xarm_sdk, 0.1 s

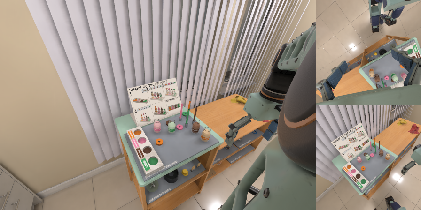R 258 -242 333, 0 0 -100, 0 100 0, 138. Base. Camera 7 120 699, 81 -14 -57, -17 -99 0
arm.set_servo_cartesian([257.6, -242.2, 333.4, -179.9, 0.0, 180.0])
arm.set_gripper_position(850)
base.move(0.0, 0.0, 0.0)

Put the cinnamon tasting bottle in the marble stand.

arm.set_servo_cartesian([258.0, -242.2, 333.3, -180.0, 0.0, 180.0])
base.move(7.0, -29.6, 1.7)
